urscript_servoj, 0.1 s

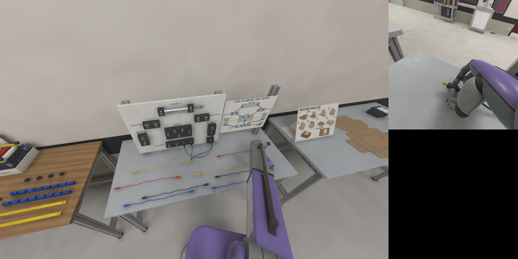R joints 10 70 240 -41 -89 158, 669 -266 15, 22 -39 -89, -88 -48 -1, 0, tips 18 36 104, 19 58 104, 7 32 72, -8 28 65, -16 31 57. Torso joints 696. Base. Camera 37 188 920, 70 15 -70, 21 -98 0
servoj([0.1830, 1.2197, 0.240, -0.7143, -1.5459, 2.7661])
rq_move(255)
set_thumb([0.018, 0.036, 0.104])
set_index([0.019, 0.058, 0.104])
set_middle([0.007, 0.032, 0.072])
set_ring([-0.008, 0.028, 0.065])
set_little([-0.016, 0.031, 0.057])
set_torso([0.696])
set_base([0.000, 0.000, 0.0000])

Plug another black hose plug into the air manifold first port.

servoj([0.1483, 1.2510, 0.200, -0.7225, -1.5539, 2.7261])
set_thumb([0.018, 0.041, 0.101])
set_index([0.020, 0.052, 0.101])
set_middle([0.007, 0.033, 0.070])
set_ring([-0.008, 0.028, 0.062])
set_little([-0.017, 0.031, 0.057])
set_base([0.000, 0.000, 0.0001])
